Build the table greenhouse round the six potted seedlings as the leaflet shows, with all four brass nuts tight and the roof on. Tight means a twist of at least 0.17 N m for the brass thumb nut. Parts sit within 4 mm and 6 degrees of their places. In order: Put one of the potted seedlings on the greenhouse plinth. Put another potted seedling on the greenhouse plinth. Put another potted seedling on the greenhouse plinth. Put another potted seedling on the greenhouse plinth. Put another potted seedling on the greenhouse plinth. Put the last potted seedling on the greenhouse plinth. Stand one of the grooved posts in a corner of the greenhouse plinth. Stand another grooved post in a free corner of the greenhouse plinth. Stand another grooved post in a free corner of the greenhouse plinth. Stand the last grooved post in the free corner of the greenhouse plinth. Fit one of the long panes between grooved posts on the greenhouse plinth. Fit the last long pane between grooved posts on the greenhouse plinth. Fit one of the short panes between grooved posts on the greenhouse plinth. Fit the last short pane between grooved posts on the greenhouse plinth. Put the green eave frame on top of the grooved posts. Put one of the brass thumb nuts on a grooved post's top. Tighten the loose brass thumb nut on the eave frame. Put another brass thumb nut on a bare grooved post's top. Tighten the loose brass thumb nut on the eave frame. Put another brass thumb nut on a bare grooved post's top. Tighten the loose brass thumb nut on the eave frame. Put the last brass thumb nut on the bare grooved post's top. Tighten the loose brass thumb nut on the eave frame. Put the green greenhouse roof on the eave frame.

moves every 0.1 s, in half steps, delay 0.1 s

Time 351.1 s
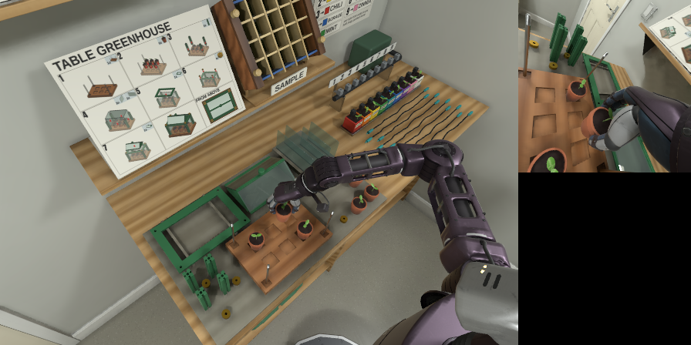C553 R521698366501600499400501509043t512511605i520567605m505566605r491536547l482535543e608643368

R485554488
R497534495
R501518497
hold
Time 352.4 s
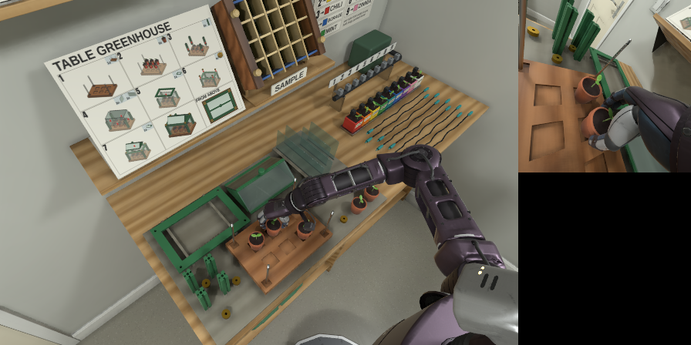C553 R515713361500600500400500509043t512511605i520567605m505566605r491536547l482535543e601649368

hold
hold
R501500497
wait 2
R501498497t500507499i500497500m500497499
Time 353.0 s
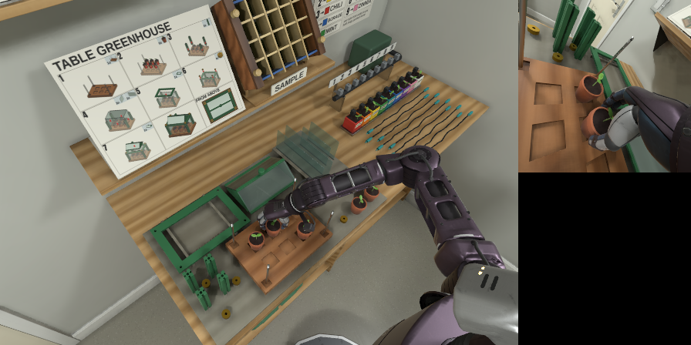C553 R514714361500600500400500509043t512511605i520567605m505566605r491536547l482535543e601650368

R499496498t500499500i500499500m500499500
Rt500498500i500502500m500502500
Rt500496500i500504500m500504500
Rt500496500i500505500m500505500
R501498497t500497500i500503500
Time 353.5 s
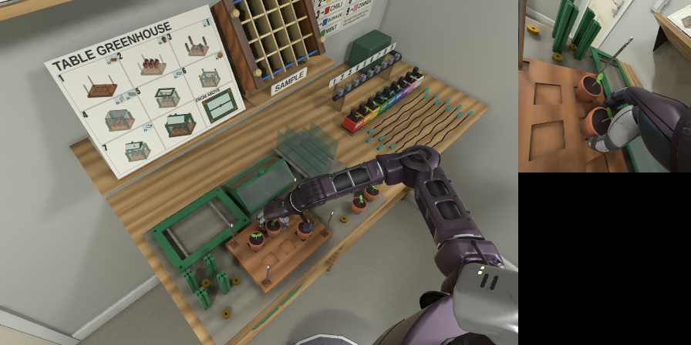C553 R514714362500600500400500509049t512508604i520570605m505569605r491536547l482535543e601649368

Rr500500503l500500502
R501486497t500493500i500507500m500508500r500499503l500499502
R501462497r500498506l501498505
R507438500r500499504l500499503
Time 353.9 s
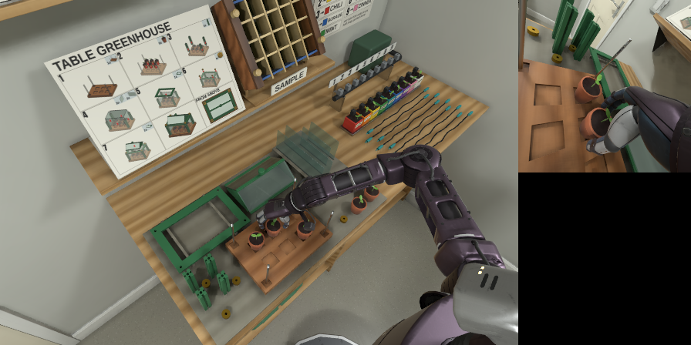C553 R515712362500600500400500509060t512503605i520575605m505576606r491535550l482534544e601649368

R521424503r500500503
R548434512r500500502l500500501
R578460521l501500501e583474492
R598480530r500500502l501500501
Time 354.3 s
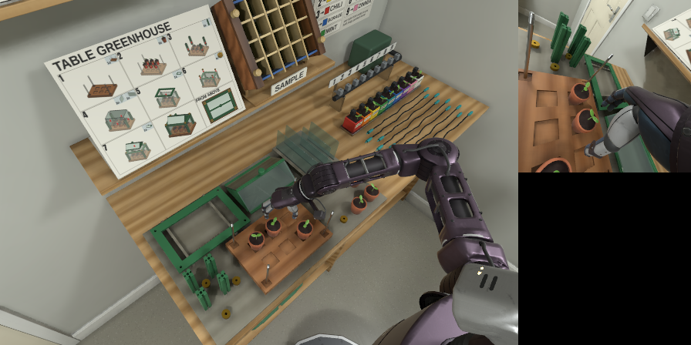C553 R521699363500600501400500509067t512499604i520579605m505579605r491534554l482533548e608643368

R604492533l500500501
R606498532r500500501l500500501
R603498531l500500501
R604498533
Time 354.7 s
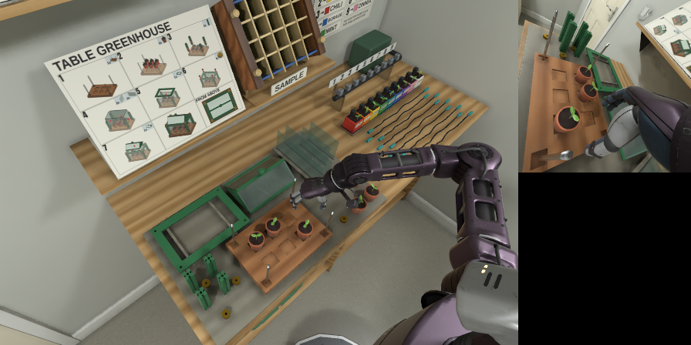C553 R542697370499600501400499509067t512499604i520579605m505579605r492534555l482533549e628641364

R606500532l500500501
R606504532
R604506533
R601512532
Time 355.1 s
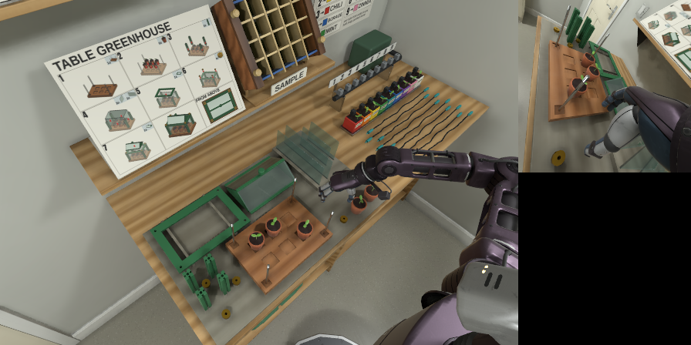C553 R564698377499600500400499509067t512499604i520579605m505579605r492534555l482533550e646642354

R601520532
R589530528499500498500
R566538522e521508477
R538536511e508508490
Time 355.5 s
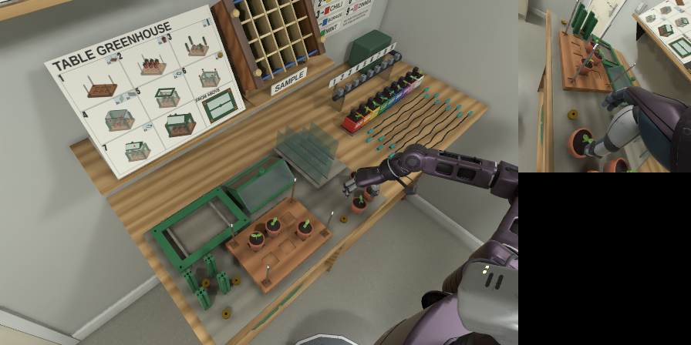C553 R583702383499600500400499509067t512499604i520579605m505579605r492534555l482533550e656642344

R515528505e501506497
R503516501e497502502
Re498500501
hold
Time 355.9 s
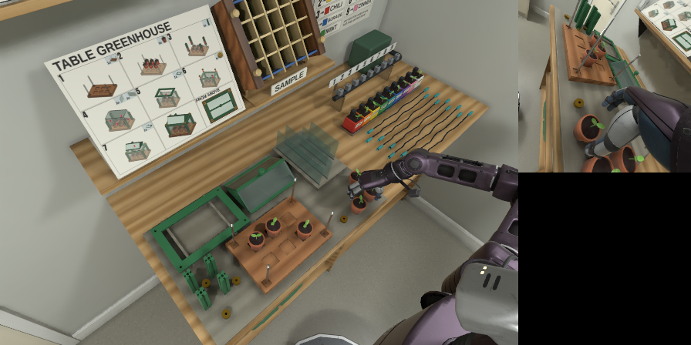C553 R587707384500600500400500509067t512499604i520579605m505579605r492534555l482533550e658644343

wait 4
R496500500
hold
hold
hold
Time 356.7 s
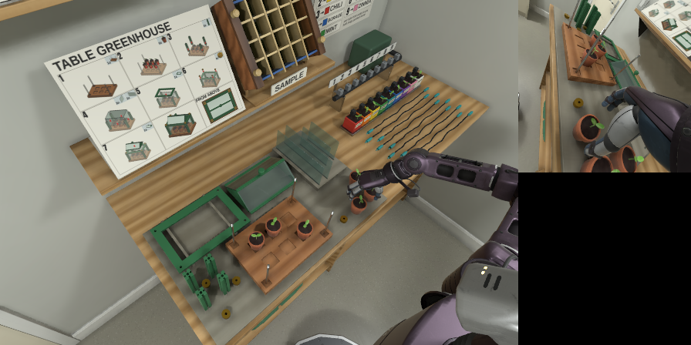C553 R586708384500600500400500509067t512499604i520579605m505579605r492534555l482533550e657643343

R498514497t500505500i500494500m500495500
R496532498
R496542500t500505500i500494500m500495500
R497542499t500505500i500494500m500495500
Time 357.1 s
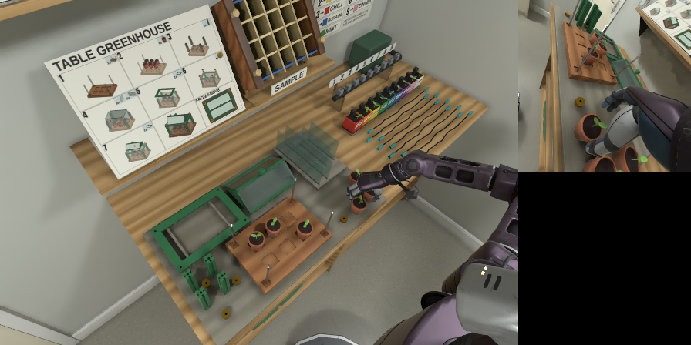C553 R586711384500600500400500509060t512502605i520574605m505576605r492534555l482533550e656644344

R499536498t500505500i500494500m500495500
R499526498t500505500i500494500m500495500
R499514498t500504500i500495500m500495500
R499504498t500504500i499500500m500495500
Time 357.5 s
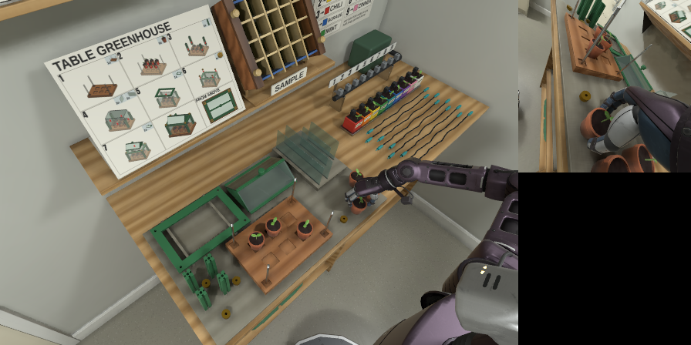C553 R586718384500600500400500509048t512508605i520568605m505570605r492534555l482533550e654645346

Rt501500500m500495500
Rt500501500i499499500m500499500
Rt500505500i500496500m500498499
Rt500511499i500494500m500496499r500500497l501500498
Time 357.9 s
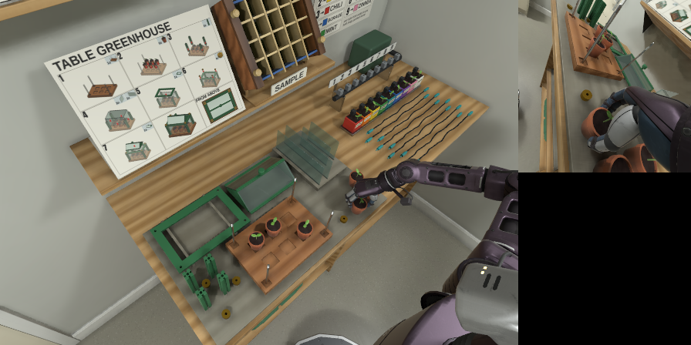C553 R586719384500600500400500509046t513509605i520567605m505567606r492534555l482533550e654645347

Rt501513499i500494500m500494499
hold
Rt501513498i499493499m500493498r500500498l501500498
Rr500500498
Rr500500498l500500498
Rm500494499r500500498l500500498
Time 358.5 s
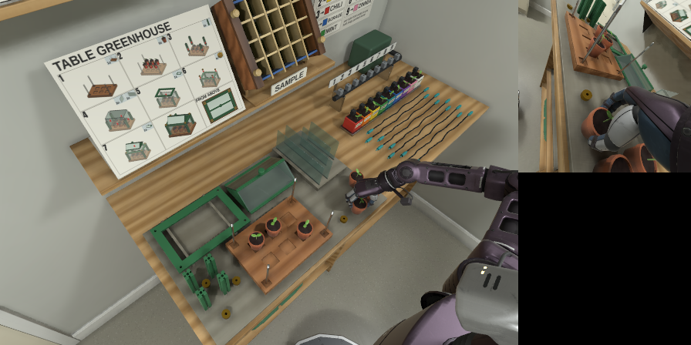C553 R586719384500600500400500509043t513510604i520565605m505566605r492534552l483533547e654645346

hold
Rr500500498l500500498
R499496498
R499484498
R499466498t500513499r500501499l500501499
R498440497
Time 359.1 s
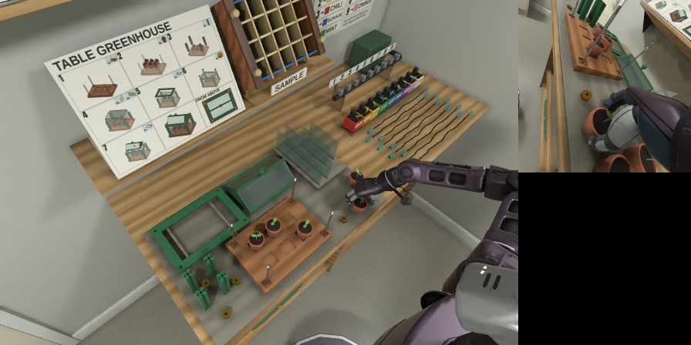C553 R586718384500600500400500509043t513510604i520565605m505566605r492534549l482533544e655645346

R496416498
R496396498
R494386494r500501499l500501499
R479386485499494498500
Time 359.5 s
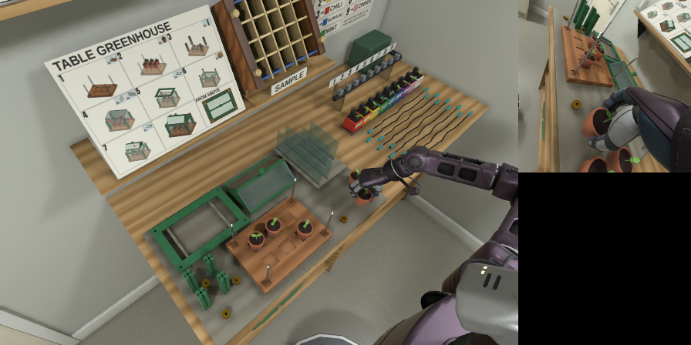C553 R586702384500600500400500509043t512510604i520565605m505566605r492535548l482534543e658643343

R459396474499488498500
R434414459500480500500
R416434447500474500500
R406456439500470500500
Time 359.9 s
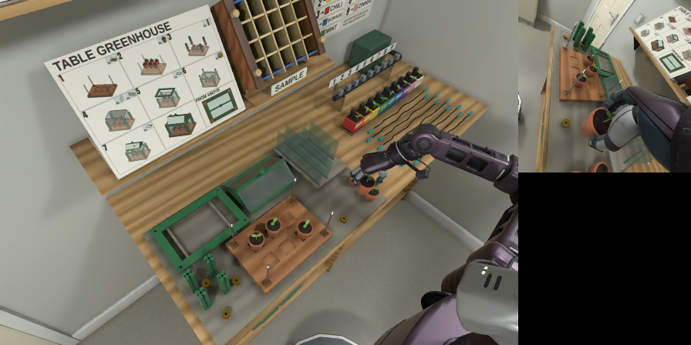C553 R579682380500600500400500501043t512510604i520565605m505566605r492536547l482535542e656641345

R401470435498470501500
R399482434498470501500
R398490433500470500500
R398496433500470500500
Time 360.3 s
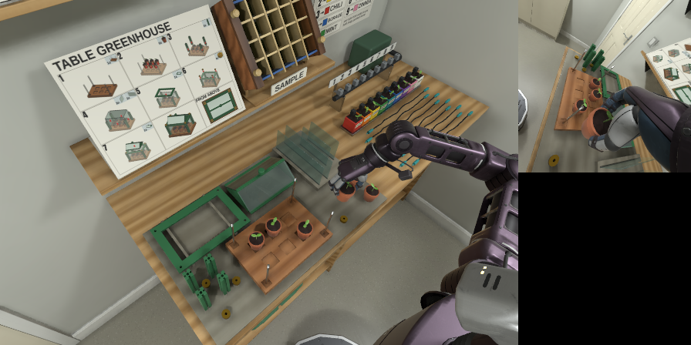C553 R559675368500600500402500481043t512510604i520565605m505566605r492536547l482535542e644640355

R398502433500468500500e405460541
R399510434498468501500
R402516437500470500500
R403532434498470501500
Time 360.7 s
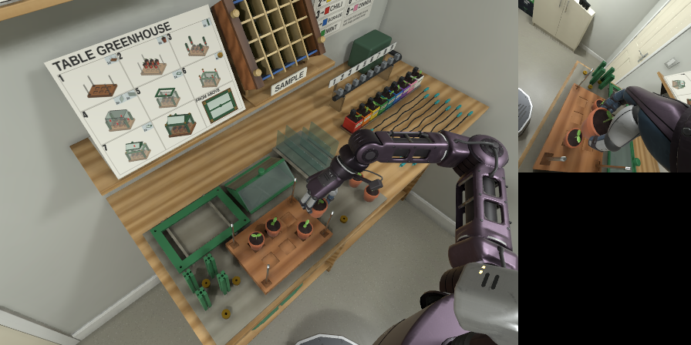C553 R539675355501600500408501460043t512510604i520565605m505566605r492536547l482535542e625634364

R408546438499472503500
R418564446499476503500
R430580454501480502500e412534504
R449598464501484502500e431540499
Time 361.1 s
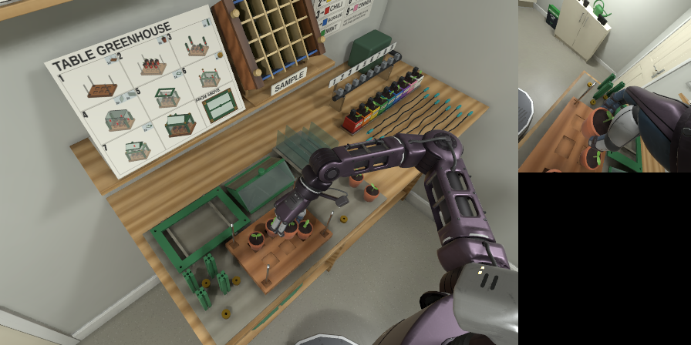C553 R520684343501600500418500443043t512510604i520565605m505566605r492536547l482535542e603637369

R464608473501488502500
R481598486
R492578495
R499552498
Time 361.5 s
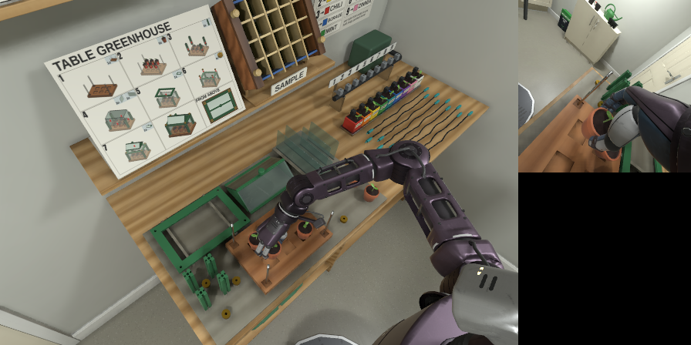C553 R512704338501600500423500436043t512510604i520565605m505566605r492536547l482535542e591646368

R502530499
R501512497t502514499r499501500
hold
hold
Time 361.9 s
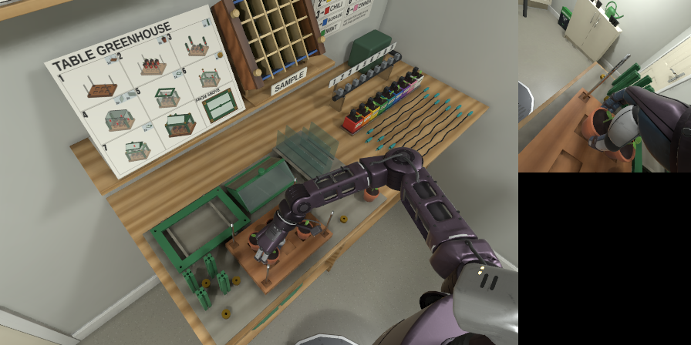C553 R512711338500600500423500436043t512510605i520565605m505566605r492536547l482535542e591651368

hold
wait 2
R502498496
hold
hold
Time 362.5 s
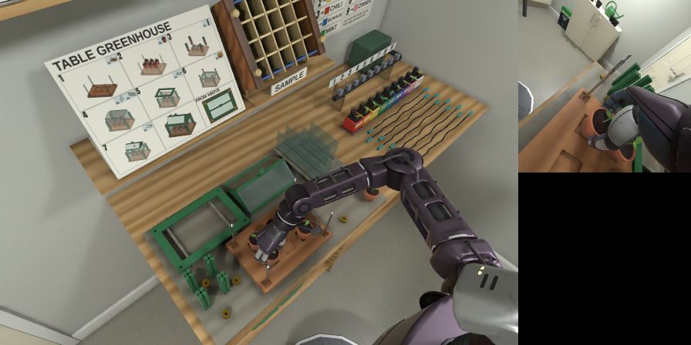C553 R512711338500600500423500436043t513510605i520566605m505566605r491536547l482535542e591651368

hold
Rt500513498
R500502496500498500500
R500506496
R500510496500498500500
R501510497
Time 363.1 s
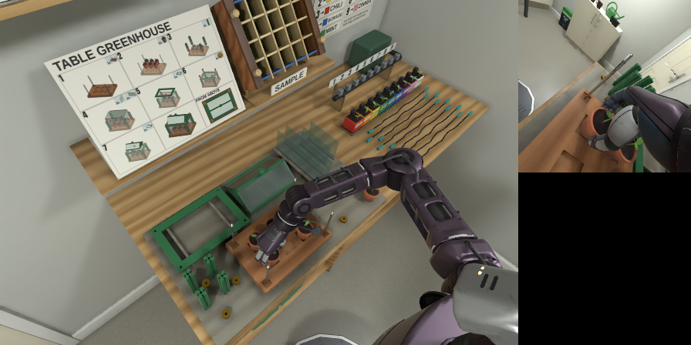C553 R512712337500600500424500435043t513510605i520566605m505566605r491536547l482535542e591651368

R501510497
R501508497
hold
hold
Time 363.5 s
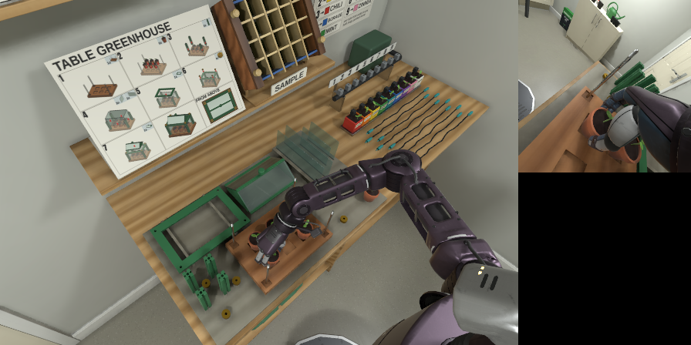C553 R512714337500600500424500435043t512510604i520566605m505566605r491536547l482535542e591653368

Rt500510499i500495499m500495499
R499498498t500503500i500498500m500498500
Rt500499500i500501500m500501500
Rt500497500i500503500m500503500
R501498497t500495500i500505500m500505500
Rt500496500
Rt500499500i500504500m500503500r500499502l500499502
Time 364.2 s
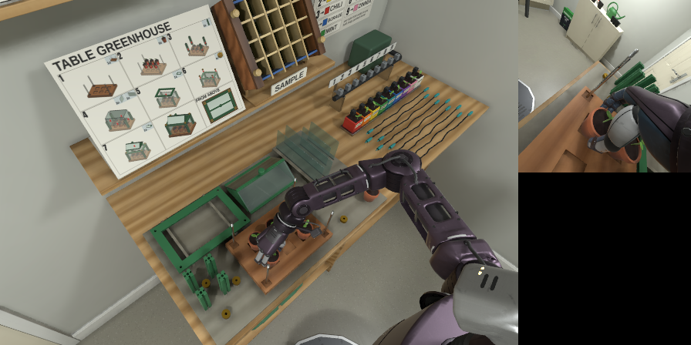C553 R512714337500600500424500435049t512507605i520569605m505569606r491536547l482535542e591652368

R499484498t500494500i500509500m500509500
R499460498m500508500r500498505l501498505
R508436505500502500500r500500504l501499503e518464505
R521424518500506500500r500500503e533452507
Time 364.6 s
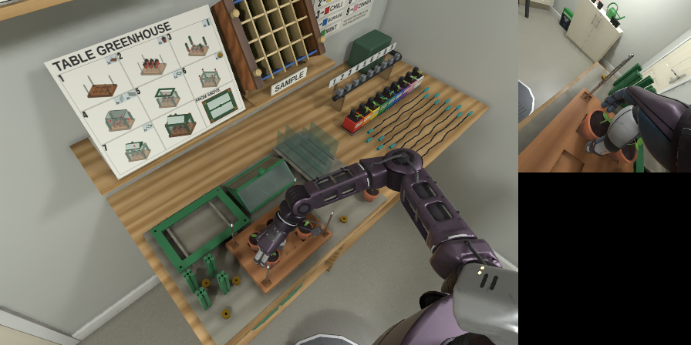C553 R512711337500600500424500435063t512501605i520577606m505577606r491535550l482534545e591651368

R542434540500512500500r500500502l500500501
R566460562500518500500l500500501
R580480577500524500500r500500502l500500501
R586492583499526498500l500500501
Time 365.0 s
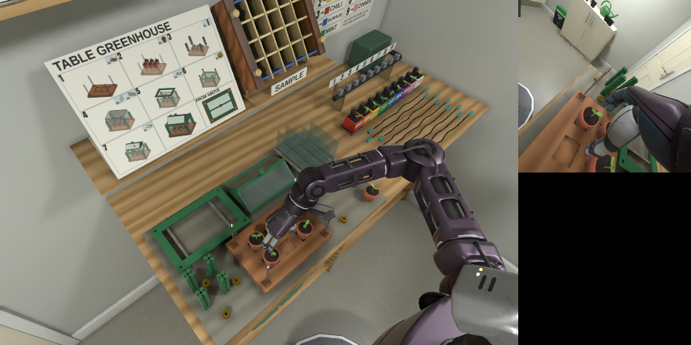C553 R520698345500600500419500441067t512499605i520579605m505579606r491535553l482533547e602644369

R585496581499526498500r500500501l500500501e596496484
R583498582502524499500l500500501e589496479
R583498582502524499500r500499501l501500501e582496476
R584498584502526499500l501500501e575498473
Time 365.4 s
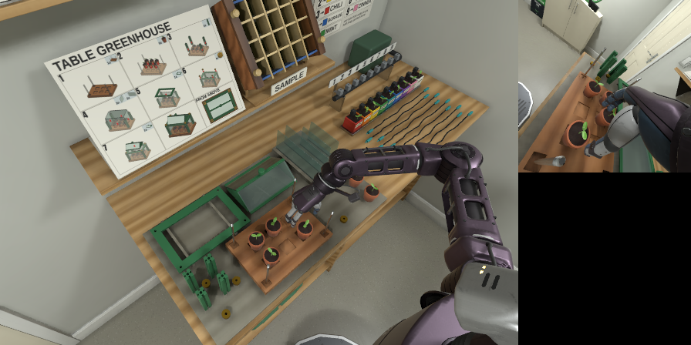C553 R538697362500600500410500456067t512499605i520579605m505579606r491535554l481533549e622643366

R584498584500526500500e568496473
R584500584500526500500l500500501
R583502582501526497500
R584504584501526497500
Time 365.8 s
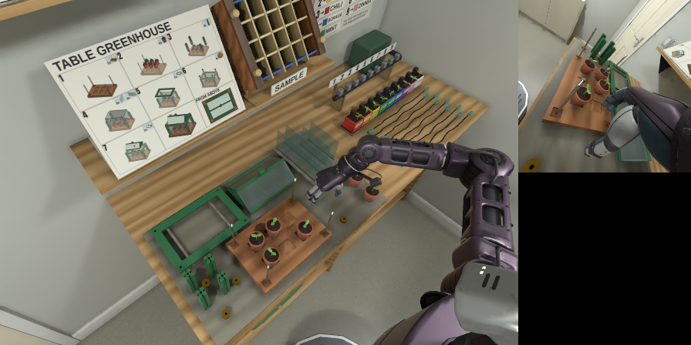C553 R555697379499600500404499473067t512499605i520579605m505579606r491534555l482533550e636643360

R583504582502524499500
R583508582502524499500
R582512580502526499500
R583518582500526500500
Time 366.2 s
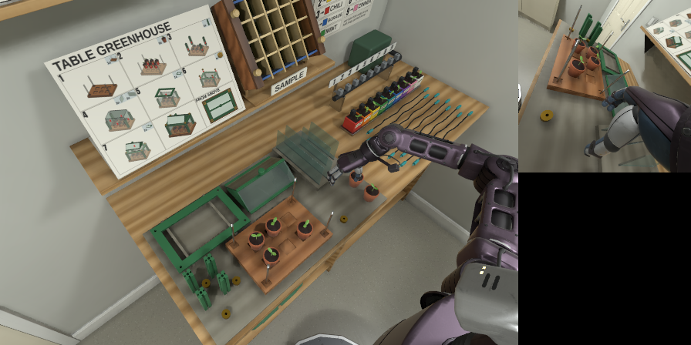C553 R572698396500600500401500490067t512499605i520579605m505579606r491534555l482533550e643644356

R574526571500522500500
R556534554502516499500
R533534533502512499500
R514526515
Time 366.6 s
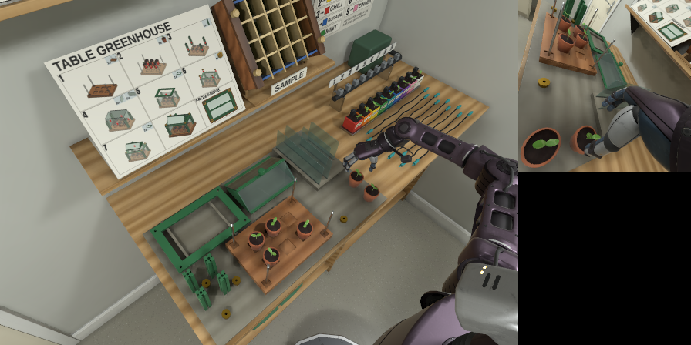C553 R587703410499600500400499505067t512499605i520579605m505579606r491534555l482533550e643645356

R504516502
R499506498
hold
hold
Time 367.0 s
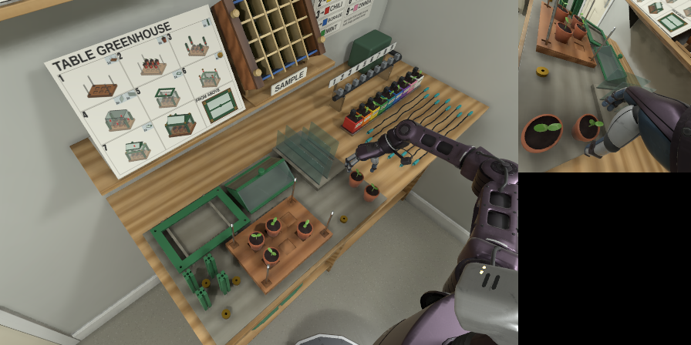C553 R589707412500600500400500508067t512499605i520579605m505579606r491534555l482533550e642647356

hold
hold
hold
R496498498
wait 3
R498516497t500505500i500495500m500495500
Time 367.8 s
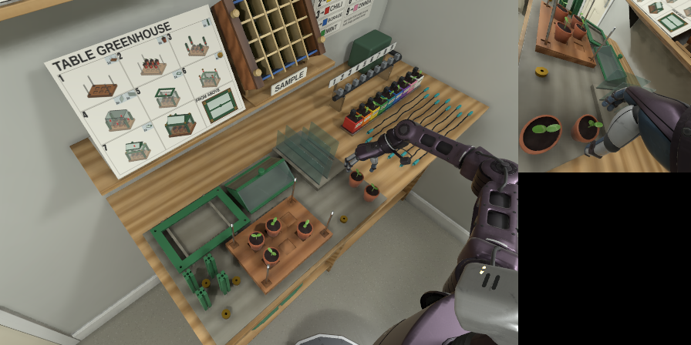C553 R589707412500600500400500508067t512499605i520579605m505579606r491534555l482533550e642647356

R497532495
R497544495i500495500e488508508
R498544497t500504500i500495500m500495500
R497534499t500505500i500495500m500495500
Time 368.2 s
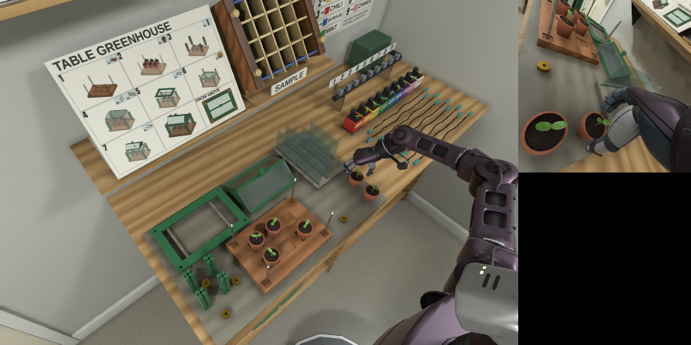C553 R589714412500600500400500508058t512504605i520574605m505574606r491534555l482533550e641648357

R499526498i500495500m500495500
Rt500504500i500495500m500495500
Rt500504500i500495500m500495500
Rt500499500i500495500m500495500
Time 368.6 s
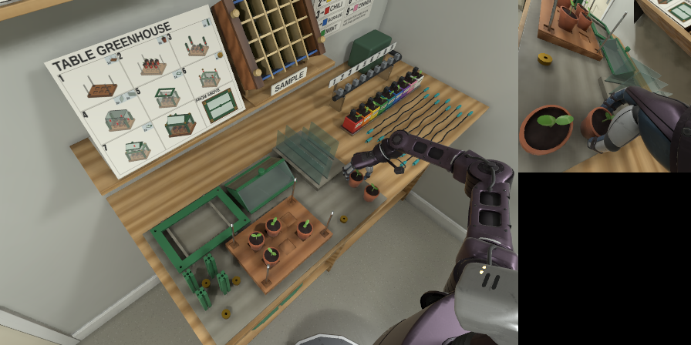C553 R589718412500600500400500508047t512508605i520568605m505568606r491534555l482533550e639649358

Ri500499500m500494500
R501500497t501504500i500499500m500499499
Rt501511500i500498500m500499499r500500499l501500499
Rt501516498i499495499m500497498r500500497l501500498
Rt501513499i499494499m500495499
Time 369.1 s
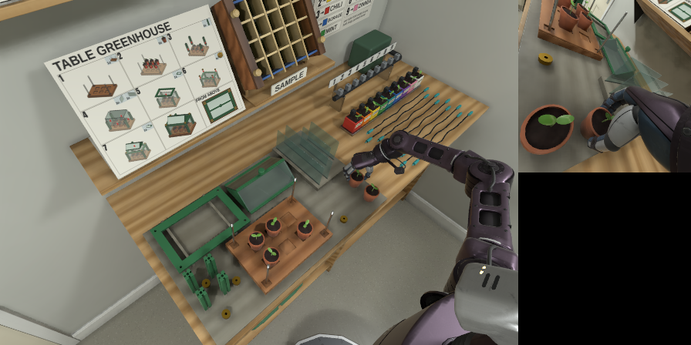C553 R589718412500600500400500508044t513509605i520566606m505566605r491534555l482533550e639649358

R498496497t501513499i499492499m500493499l501500498
R498484497t500512499r500500498l500500498
R499466498r500500498
R499442498r500500498l500500498
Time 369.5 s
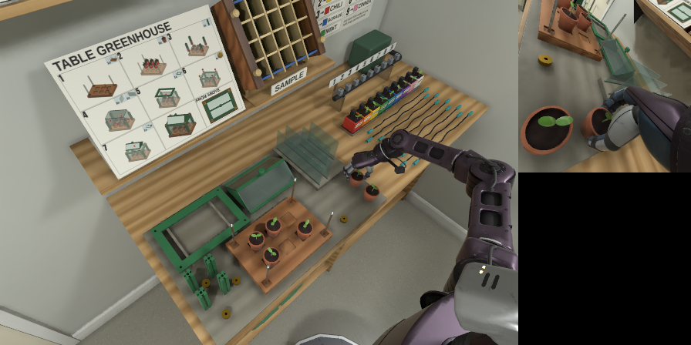C553 R589717412500600500400500508043t512510605i520566605m505565605r491534552l482533547e640649357

R496420498
R490402492r500500498l500501498
R481398486
R457412470
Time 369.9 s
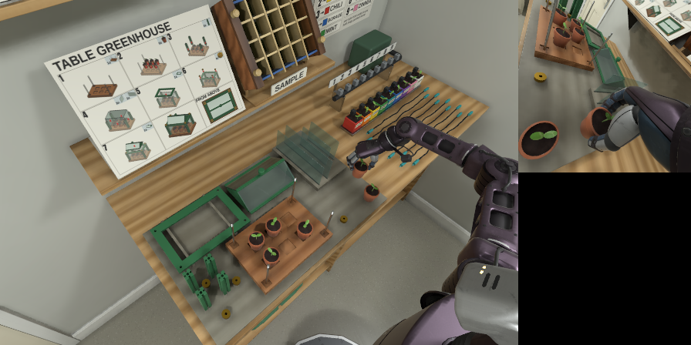C553 R588701411500600500400500508043t512510605i520565605m505565605r492534550l482534545e643645356

R432438453r500501498l500501498
R414466443
R405484437e484492512
R404496435e476492518
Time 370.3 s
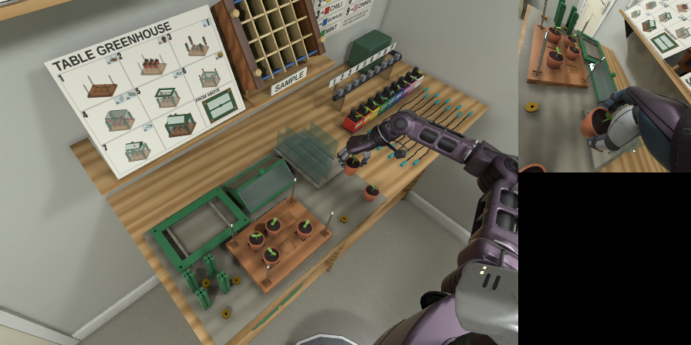C553 R574690402500600500400500508043t512510605i520565605m505565605r492534548l482535543e644642355

R404500435e468494520
R406500434r500501499e462496522
R406498434e455496522
R406498434e449494523
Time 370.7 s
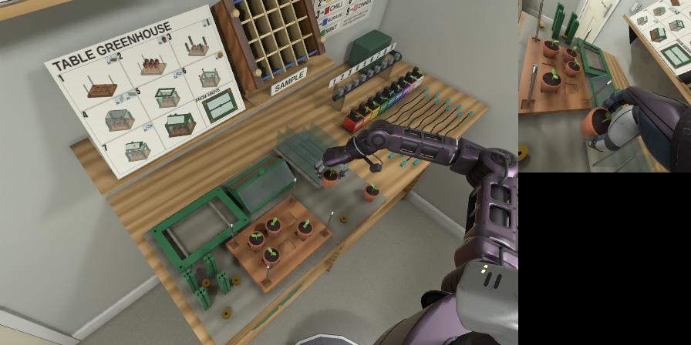C553 R555690390500600500400500508043t512510605i520565605m505565605r492535547l482535543e637641359

R404500435e441496526
R405508437e431494525
R412524440
R431554451
